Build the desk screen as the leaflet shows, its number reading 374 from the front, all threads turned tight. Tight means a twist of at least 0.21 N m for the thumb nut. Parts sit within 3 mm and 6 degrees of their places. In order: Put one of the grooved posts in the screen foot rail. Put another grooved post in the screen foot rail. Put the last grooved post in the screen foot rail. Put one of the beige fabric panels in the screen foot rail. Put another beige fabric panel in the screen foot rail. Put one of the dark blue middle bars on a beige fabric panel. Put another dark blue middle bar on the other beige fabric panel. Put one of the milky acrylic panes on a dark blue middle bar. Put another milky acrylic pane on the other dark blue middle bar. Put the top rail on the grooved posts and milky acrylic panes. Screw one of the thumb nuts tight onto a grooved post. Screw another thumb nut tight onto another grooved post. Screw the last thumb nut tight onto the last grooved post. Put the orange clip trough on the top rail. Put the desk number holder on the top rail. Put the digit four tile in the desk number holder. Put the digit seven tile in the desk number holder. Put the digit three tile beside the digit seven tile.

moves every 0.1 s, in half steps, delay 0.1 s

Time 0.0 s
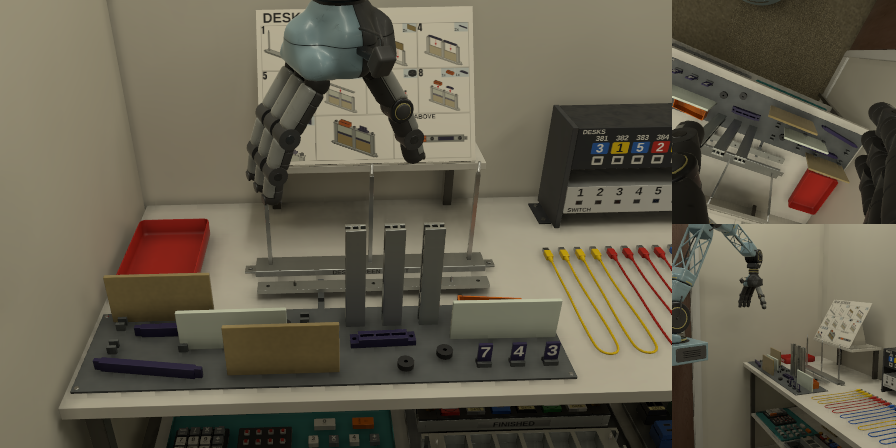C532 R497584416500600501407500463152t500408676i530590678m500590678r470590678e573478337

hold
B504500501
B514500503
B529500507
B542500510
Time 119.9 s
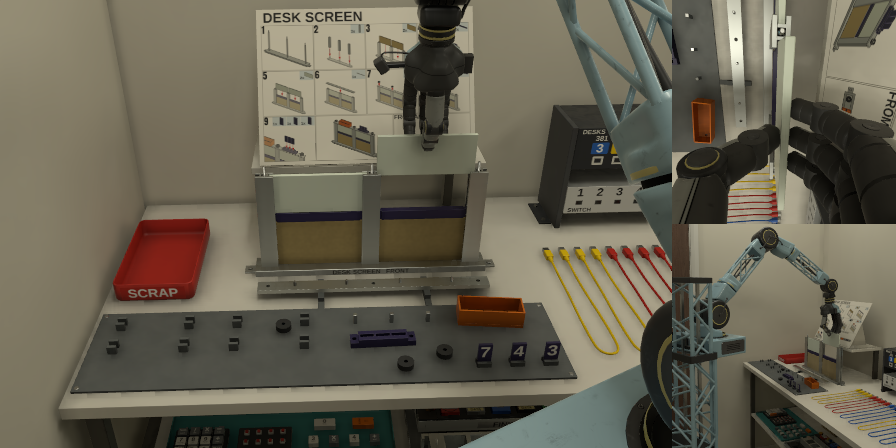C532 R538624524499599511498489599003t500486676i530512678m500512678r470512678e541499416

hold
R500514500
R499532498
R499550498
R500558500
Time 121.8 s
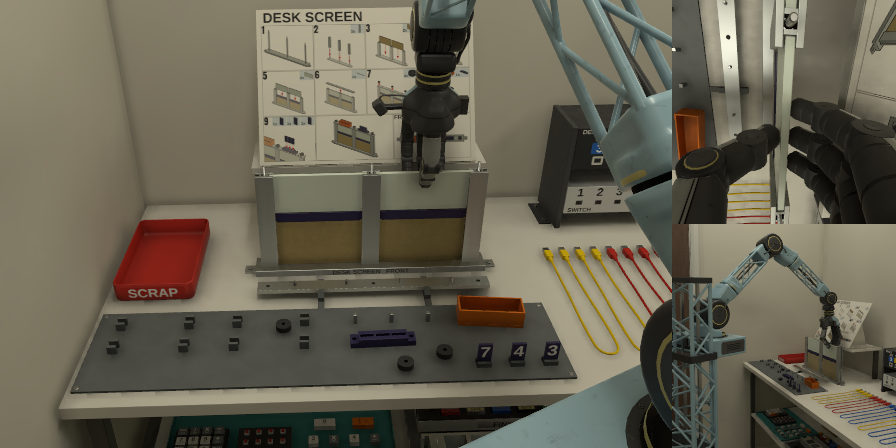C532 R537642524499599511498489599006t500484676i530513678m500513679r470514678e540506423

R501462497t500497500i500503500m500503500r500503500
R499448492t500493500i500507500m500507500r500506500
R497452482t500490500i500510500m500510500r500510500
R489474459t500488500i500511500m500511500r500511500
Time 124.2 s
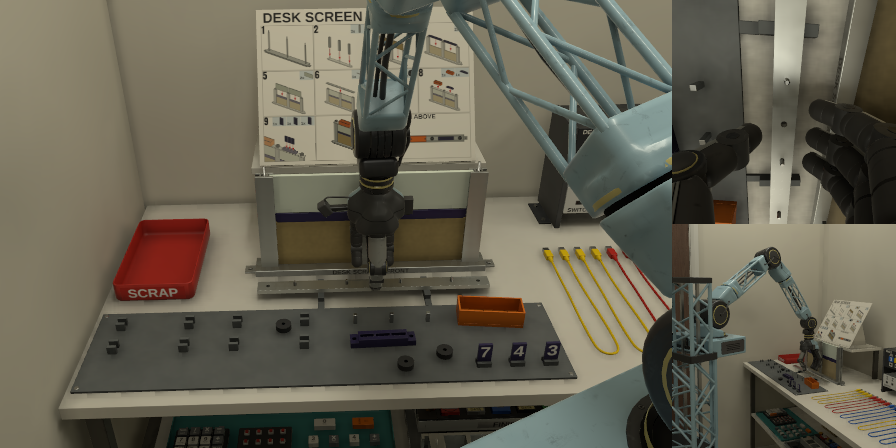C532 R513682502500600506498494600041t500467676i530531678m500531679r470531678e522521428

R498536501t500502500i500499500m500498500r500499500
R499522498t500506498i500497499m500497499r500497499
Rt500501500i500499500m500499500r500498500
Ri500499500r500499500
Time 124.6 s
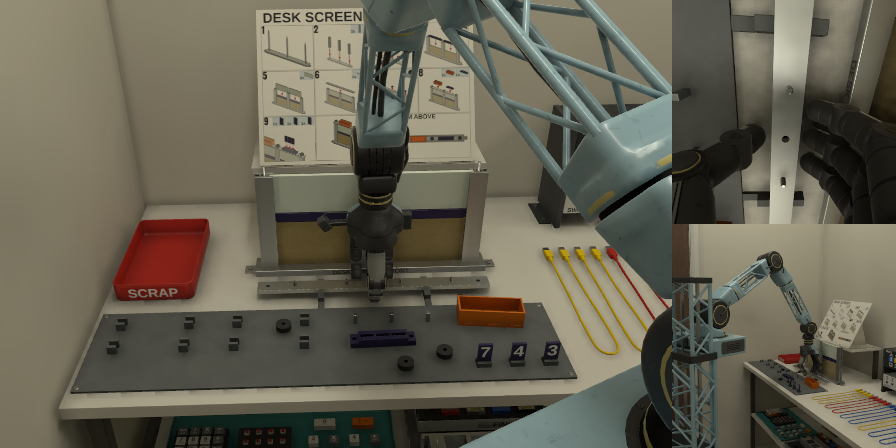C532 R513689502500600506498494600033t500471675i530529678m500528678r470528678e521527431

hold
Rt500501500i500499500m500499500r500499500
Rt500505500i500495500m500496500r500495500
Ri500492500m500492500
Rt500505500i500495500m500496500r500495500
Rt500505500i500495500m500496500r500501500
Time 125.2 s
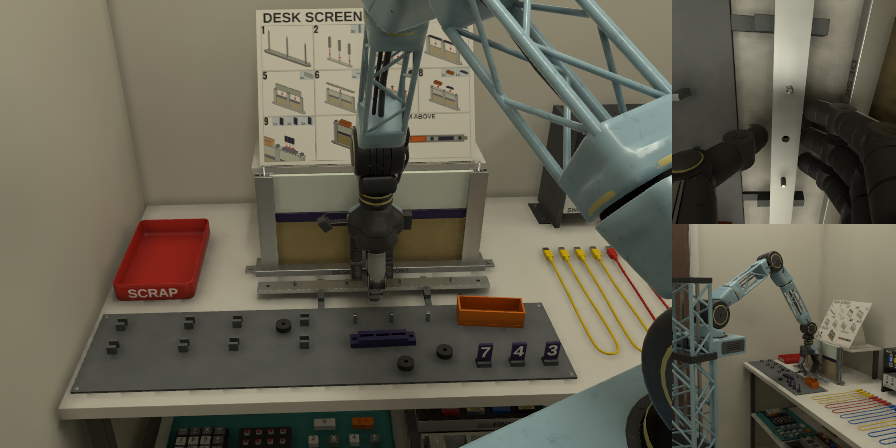C532 R513689502500600506498494600028t500473676i530525678m500525678r470525678e522526431

Rt500504499i500498500m500499500r500499500
Rt500512496i500494498m500494498r500494498
Rt500520491i500489496m500489496r500489496
R500498500t500523490i500487495m500487495r500488496
R500486500i500487496m500487496r500488497
R502470499
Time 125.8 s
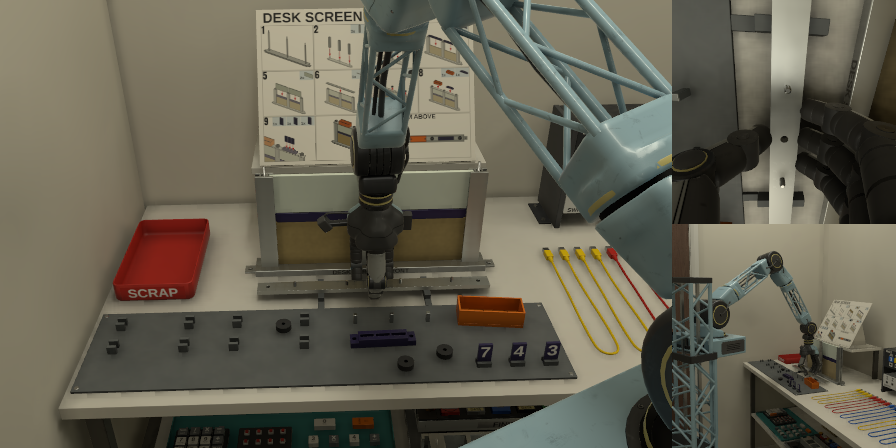C532 R513689502500600506498494600022t500477675i530522678m500522678r470523677e522526431

R507450497
R515434494r500488496
R520416492
R527404491
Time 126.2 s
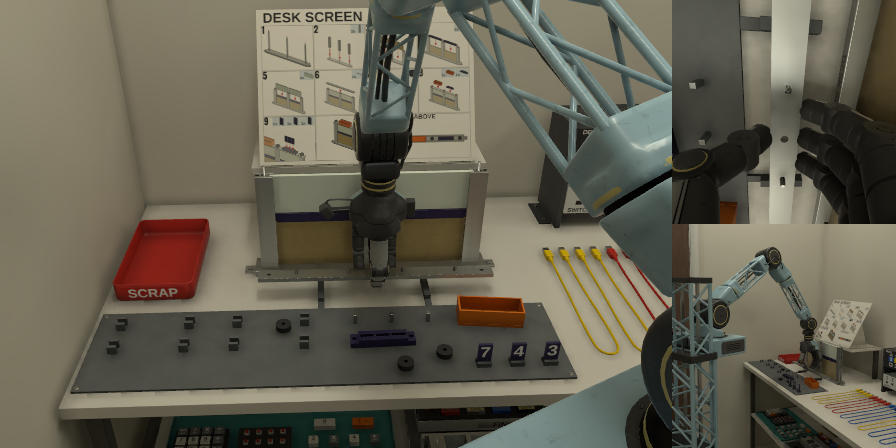C532 R515678501500600506498494600022t500477675i530522678m500522678r470523678e525516425

R526396496
R526394500
R519390509
R514392518
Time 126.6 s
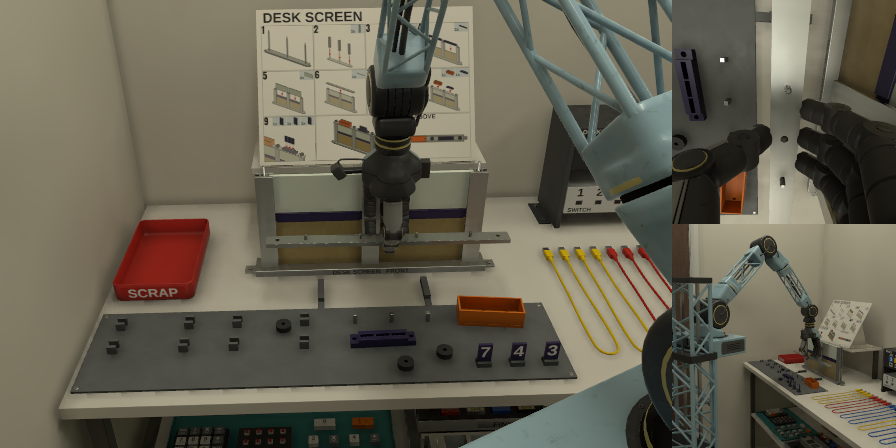C532 R520659501499600507498493600022t500477675i530522678m500522678r470522678e529506418

R502396532
R491404547
R478420561
R467440572
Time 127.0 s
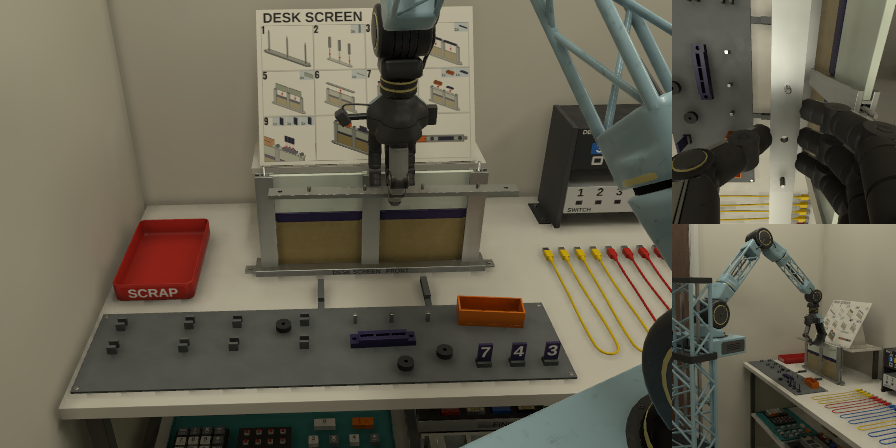C532 R521638506500600506498494600022t500477675i530522678m500522678r470522678e533498411

R466470570
R471496560e477540533
R478512542
R486514523
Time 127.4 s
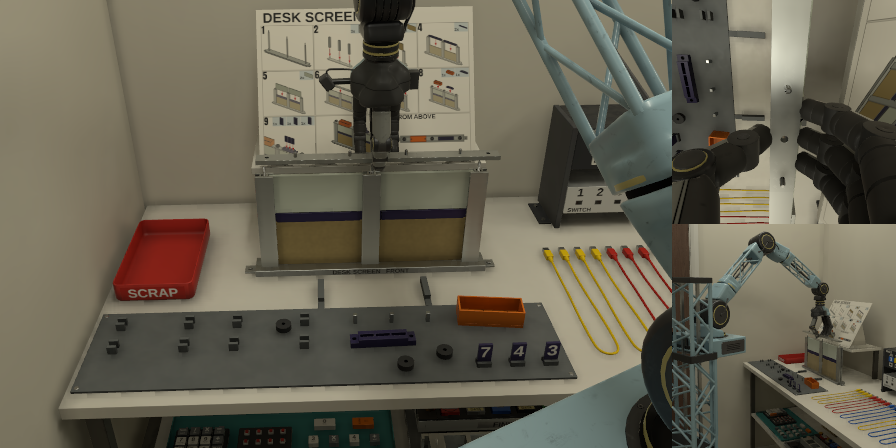C532 R514630520500600506498494600022t500477675i530522678m500522678r470522678e530505417

R496510510
hold
hold
hold
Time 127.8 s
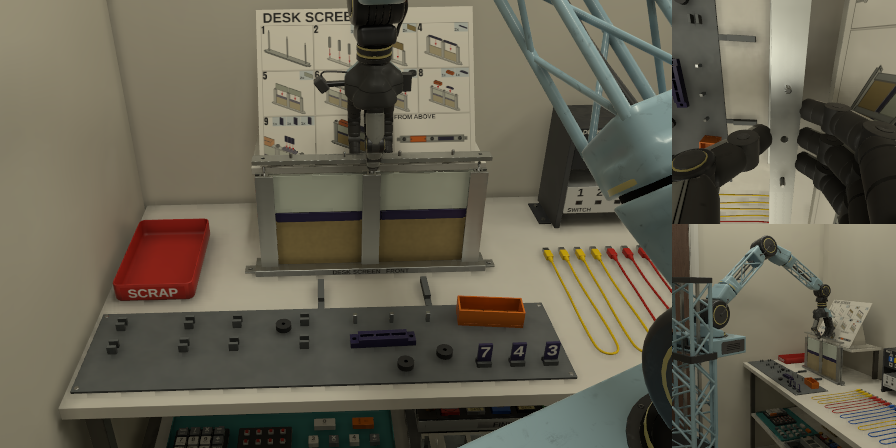C532 R512632524500600506498494600022t500477675i530522678m500522678r470522678e529508420

hold
R502502499502502499500
R502504499
R499506498
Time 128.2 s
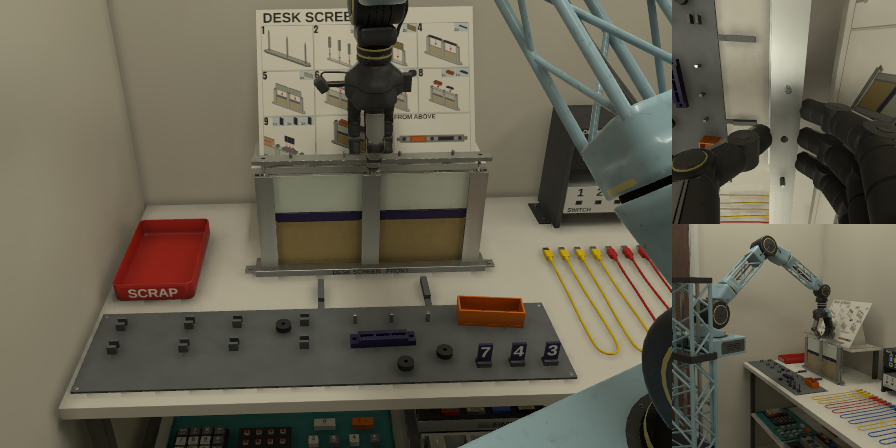C532 R513633524500600506498494600022t500477675i530522678m500522678r470522678e528508419

R500506500502500499500
R500508500
R500506500
R500506500
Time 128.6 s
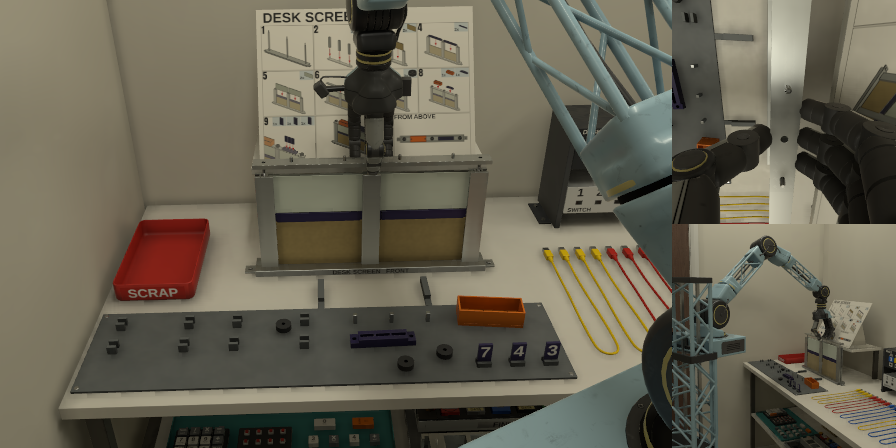C532 R513634523501600507499493600022t500477675i530522678m500522678r470522678e528508419

R500506500
R499508498
R501506497
R502506499
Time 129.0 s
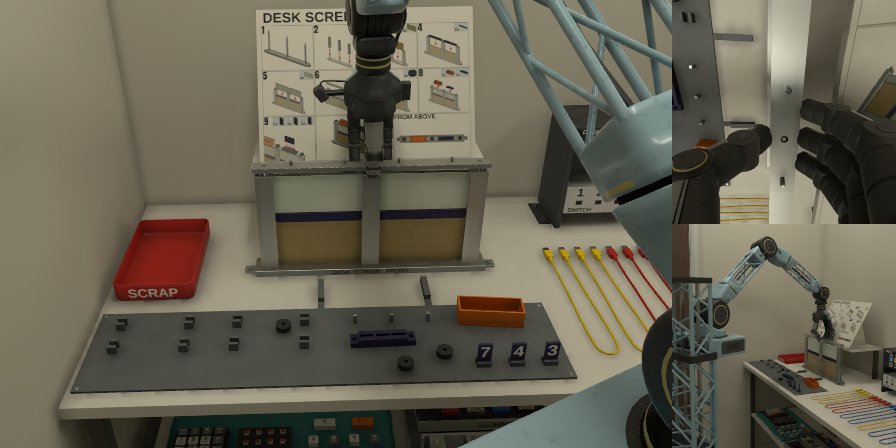C532 R512636523501600508499493600022t500477675i530522678m500522678r470522678e527509420

R502506499
R500508500
R500506500
R500502500
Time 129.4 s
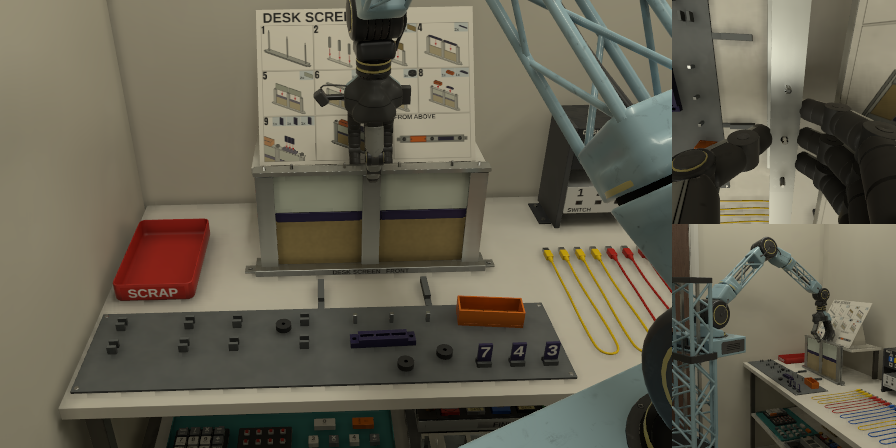C532 R512638523501600507498493600022t500477675i530522678m500522678r470522678e527510421

hold
hold
R500500500t500511496i500493498m500493498r500494498
R500502500t500501500i500499500m500499500r500499500
Rt500499500i500501500m500501500r500501500
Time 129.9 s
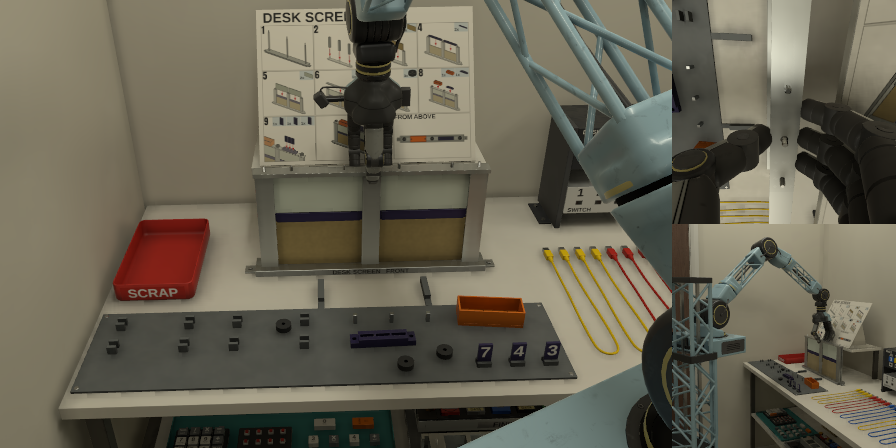C532 R512639524501600508499492600025t500475676i530523678m500523678r470524678e527510421

R502500499
R502498499t500500499i500501500m500501500r500501500
R500494500t500499500i500501500m500501500r500501500
R500478500t500496500i500506500m500505500r500505500
R501460497t500490500i500509500m500509500r500508500
R503450492m500507500
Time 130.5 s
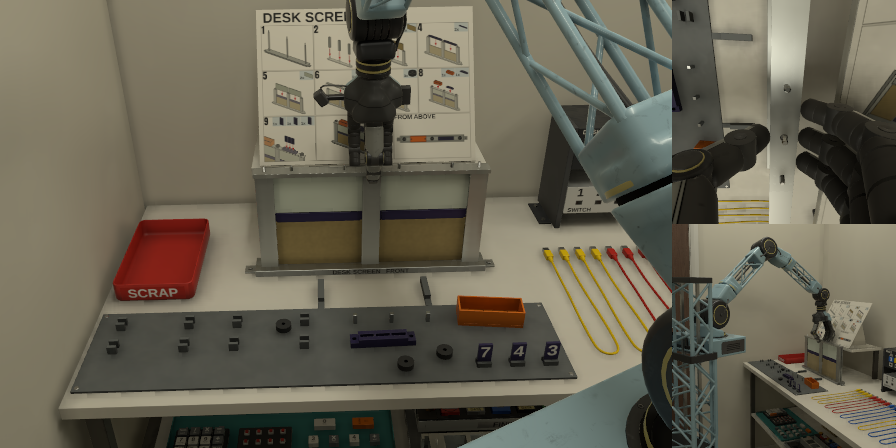C532 R513636524501600508499492600030t500473675i530526678m500526678r470526678e528508419

R508454482498502501500t500494500i500504500
R514478462498504501500
R524502438498506501500
R532528420500506500500
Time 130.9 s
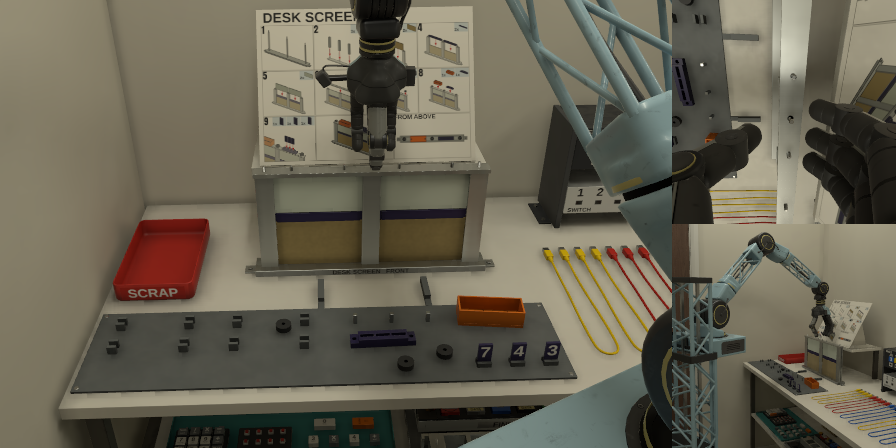C532 R514629519500600507500493600043t500465675i530532678m500532678r470532678e530503415

R534544410500506500500
R535556407497508499500
R534562410497508499500
R535568412498508501500
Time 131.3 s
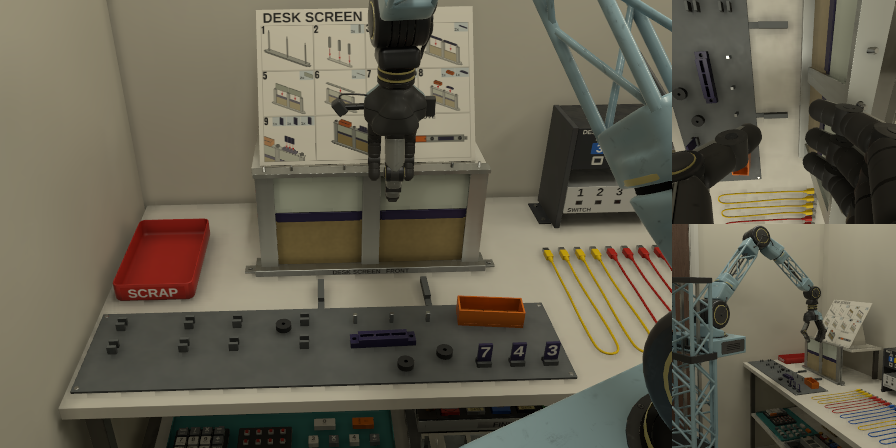C532 R521637502500600507505493600043t500465675i530532678m500532678r470532678e532496408

R534570414498508501500
R534570416498508501500
R531574418497508499500
R532578420497508499500
